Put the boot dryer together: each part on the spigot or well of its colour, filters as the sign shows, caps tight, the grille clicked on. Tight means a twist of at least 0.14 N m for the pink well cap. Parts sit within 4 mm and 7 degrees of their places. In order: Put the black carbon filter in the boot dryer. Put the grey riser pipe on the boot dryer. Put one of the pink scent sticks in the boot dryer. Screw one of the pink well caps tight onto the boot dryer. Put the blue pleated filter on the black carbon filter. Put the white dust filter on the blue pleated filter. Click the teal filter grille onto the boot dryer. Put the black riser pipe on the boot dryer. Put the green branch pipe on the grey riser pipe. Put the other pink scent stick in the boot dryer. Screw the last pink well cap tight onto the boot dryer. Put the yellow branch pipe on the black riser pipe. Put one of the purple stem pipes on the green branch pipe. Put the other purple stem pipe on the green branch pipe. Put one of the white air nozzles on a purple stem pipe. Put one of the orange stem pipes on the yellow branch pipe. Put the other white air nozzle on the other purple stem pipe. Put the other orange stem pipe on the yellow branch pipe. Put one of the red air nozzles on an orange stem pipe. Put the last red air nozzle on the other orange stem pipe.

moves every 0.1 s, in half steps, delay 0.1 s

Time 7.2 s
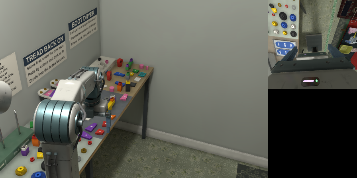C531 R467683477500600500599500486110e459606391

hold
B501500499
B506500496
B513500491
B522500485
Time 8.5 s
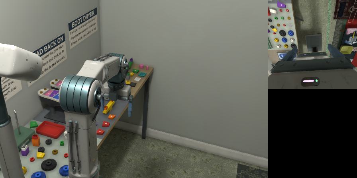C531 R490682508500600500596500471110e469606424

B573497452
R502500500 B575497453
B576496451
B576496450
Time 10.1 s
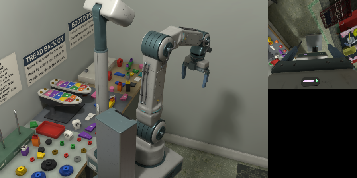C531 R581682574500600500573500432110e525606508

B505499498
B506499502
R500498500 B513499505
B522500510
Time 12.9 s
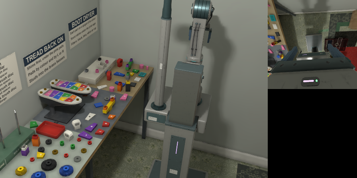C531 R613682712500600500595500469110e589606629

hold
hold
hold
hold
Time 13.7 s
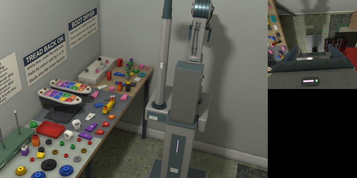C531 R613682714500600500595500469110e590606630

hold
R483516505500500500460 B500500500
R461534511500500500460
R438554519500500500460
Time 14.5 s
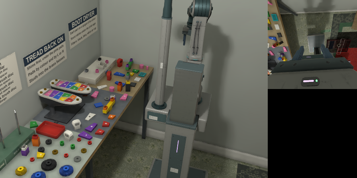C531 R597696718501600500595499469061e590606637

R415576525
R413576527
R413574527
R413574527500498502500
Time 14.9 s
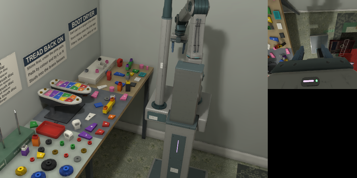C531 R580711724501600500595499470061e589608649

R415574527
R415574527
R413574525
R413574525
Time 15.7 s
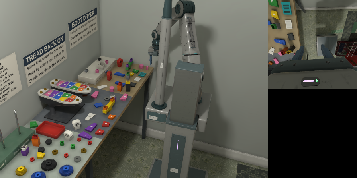C531 R545742735500600500596499471061e575622680

R415574527
R415574527
R413574527
R415574527502498502500
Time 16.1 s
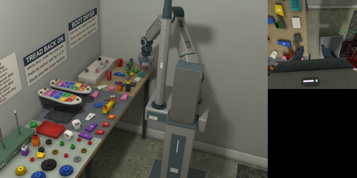C531 R527757740501600499596499472061e563635692

R419574524
R432570520
R448562515
R473548509
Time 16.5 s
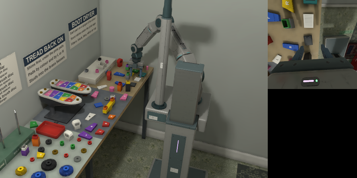C531 R511773745501600500596499473061e550650699

R490536504
R502522502
R502512502
hold
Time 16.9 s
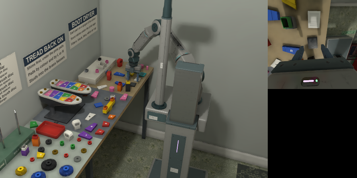C531 R507781746500600500596500473061e546657702

hold
hold
hold
R502520500500500500491
R502538502
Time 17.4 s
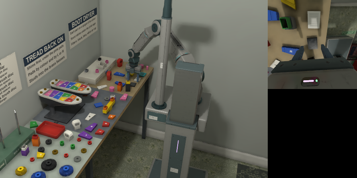C531 R507781747500600500596500473061e546658702

R502548502
R500540502
R500524500
hold
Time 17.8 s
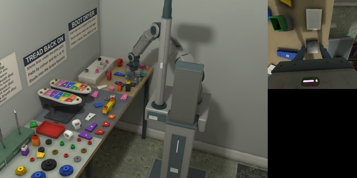C531 R507789747500600500596500473052e545664704

hold
R500498498500500500484
hold
hold
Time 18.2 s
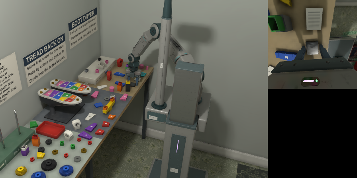C531 R507790747500600500596500473041e544664704

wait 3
R500480500
R502458502500502500500
R504436513500516500500
R508428523498534500500
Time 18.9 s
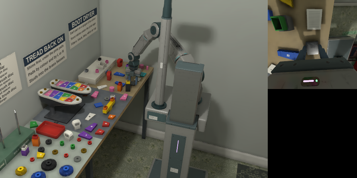C531 R507786747500600500596500472041e545661703

R510424535498548500500
R513424540500556500500
R513426542500558500500
R511430541500554500500
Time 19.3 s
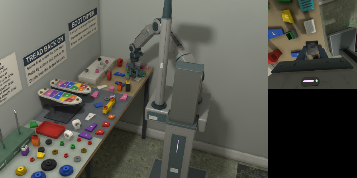C531 R509772753500600500583500445041e548654700

R510440533500544500500
R508454525500530500500
R504474513500516500500
hold
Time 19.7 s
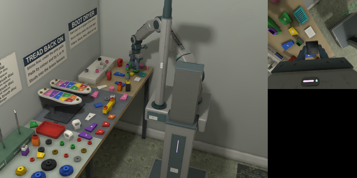C531 R511759760500600500562500422041e549650698

hold
hold
B504500504
R500500500 B515500517
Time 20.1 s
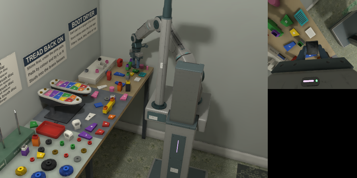C531 R512758761500600500560500420041e549650698

B532501536
R498502502 B547502553
R496502503 B556503561
B558503563
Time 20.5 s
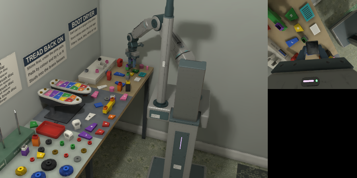C531 R502758764500600500567500426041e544650705

B555503560
R500500498 B545502550
B531501533
R502498498 B514500514
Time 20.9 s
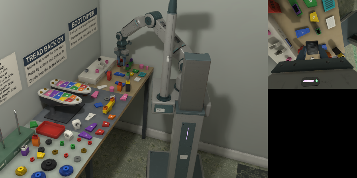C531 R482758770500600500579500438041e534650718

R506496499 B509500507
B517500512
R500500502 B532501524
R497504505 B546502533
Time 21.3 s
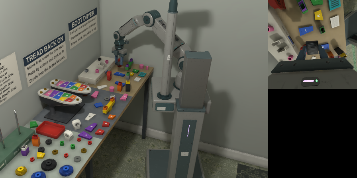C531 R478757771499600500581501441041e532650723

B557502539
B564502541
B566503544
R500502500 B565503545
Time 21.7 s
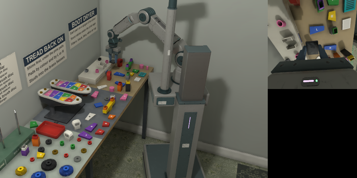C531 R465758781500600500586500450041e524650738

B562503543
B555502536
B544501529
B531501520
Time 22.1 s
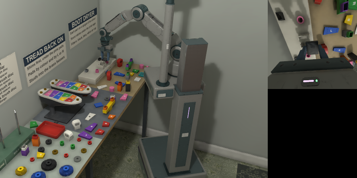C531 R449758790500600500592500461041e513650754

R502496498 B517501512
R502498500
hold
hold
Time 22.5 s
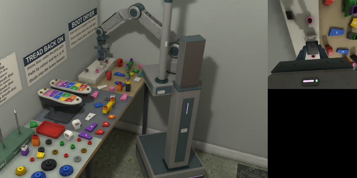C531 R444758793500600500593500464041e509650760

hold
hold
hold
R499498504 B500500500
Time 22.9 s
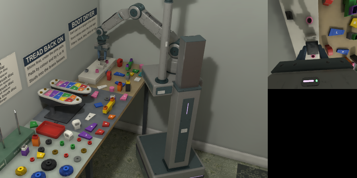C531 R444758793500600500593500464041e509650760

R495502507500502500500
R497514507
R498526502
R500526500
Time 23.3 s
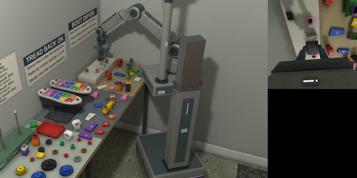C531 R444759794500600500593500464041e509651760

R500520500
R500510500
R502506500
hold
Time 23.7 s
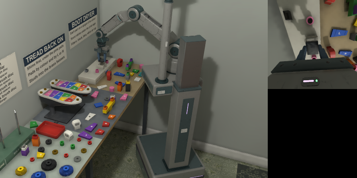C531 R444763794500600500593500464041e507654761

hold
hold
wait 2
R500516500
R500530500500498500500
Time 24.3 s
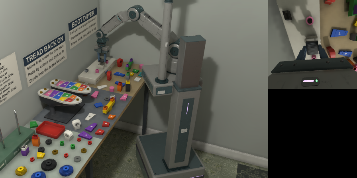C531 R444764794500600500593500464041e507654761

R500530500
R498516500
R500510500
R500512500
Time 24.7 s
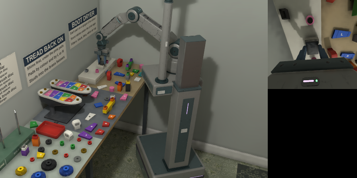C531 R444769794500600500593500464041e506657762

R500510500
hold
hold
R502510500
R502522500
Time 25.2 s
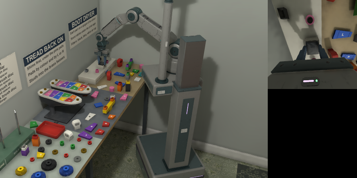C531 R444770794500600500593500464041e505658762

R500530500
R498526500
R500522500
R502516500
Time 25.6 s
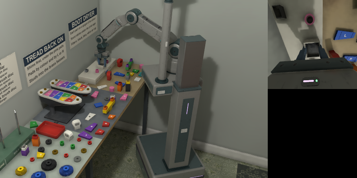C531 R444775794500600500593500464041e504661762

R502510500
hold
hold
hold
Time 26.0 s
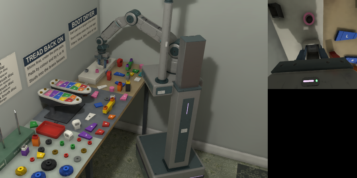C531 R444778794500600500593500464041e503662763

R500500500500500500510
hold
hold
hold
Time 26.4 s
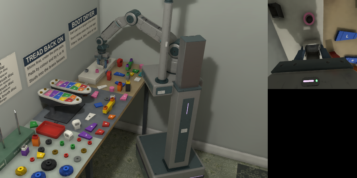C531 R444778794500600500593500464051e503662763

R500486500
R500462500
R506446497
R519446493
R544462482500498500495
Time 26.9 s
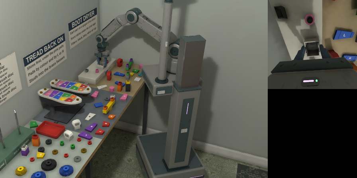C531 R444772794500600500593500464051e505658762

R572480471
R596494459500498500500
R608500455500498498500
R610502455500496498500
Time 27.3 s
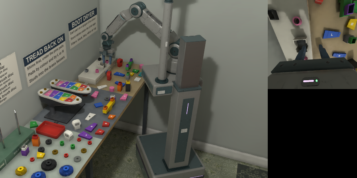C531 R457767788499600500594501465046e512646759

R610500457
R610498455500496500500
R610496455
R598502459500498498500
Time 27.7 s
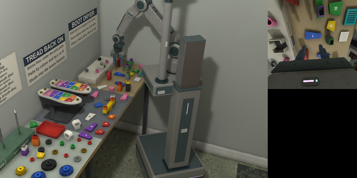C531 R479767779499600500595501468046e521634756

R580510468500498498500
R551520479
R525528490
R506528497
